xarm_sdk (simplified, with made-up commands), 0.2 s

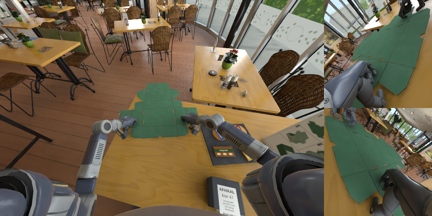R 468 -193 -3, 6 4 -100, 82 57 7, 25, tips 17 19 106, 16 75 107, 6 43 74, -10 40 66, -21 39 60. L 467 183 -2, 7 -4 -100, -82 57 -8, 26, tips 16 -18 106, 16 -75 107, 6 -44 75, -9 -40 66, -21 -39 60. Base. Head -3 52. Camera 107 -5 656, 62 -3 -78, -5 -100 0
right.set_servo_cartesian([468.3, -193.1, -2.8, 175.8, 0.1, 125.0])
right.set_gripper_position(225)
right.move_thumb(16.8, 18.6, 105.9)
right.move_index(16.4, 74.8, 107.1)
right.move_middle(6.4, 43.3, 74.4)
right.move_ring(-9.8, 40.4, 66.2)
right.move_little(-21.4, 38.9, 59.5)
left.set_servo_cartesian([467.0, 182.6, -2.3, -175.4, 0.2, -125.0])
left.set_gripper_position(228)
left.move_thumb(16.4, -18.5, 106.3)
left.move_index(16.4, -74.8, 107.3)
left.move_middle(6.0, -43.6, 74.8)
left.move_ring(-9.5, -40.1, 66.4)
left.move_little(-21.4, -39.1, 60.1)
base.move(0.0, 0.0, 0.0)
head.move(-2.9, 51.6)

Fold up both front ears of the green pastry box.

right.set_servo_cartesian([468.2, -184.4, -4.8, 176.4, 0.1, 125.0])
right.move_thumb(17.6, 18.7, 106.9)
right.move_index(16.0, 74.5, 107.1)
right.move_middle(6.4, 43.3, 74.5)
right.move_ring(-9.9, 40.5, 66.1)
right.move_little(-21.3, 38.9, 60.0)
left.set_servo_cartesian([467.1, 174.0, -7.2, -175.9, 0.0, -125.1])
left.set_gripper_position(249)
left.move_thumb(18.3, -15.6, 106.3)
left.move_index(16.3, -74.9, 108.1)
left.move_middle(6.0, -43.6, 74.9)
left.move_ring(-9.5, -40.1, 66.6)
left.move_little(-21.1, -39.8, 59.6)
base.move(-0.1, -0.1, 0.0)
head.move(-2.8, 51.5)
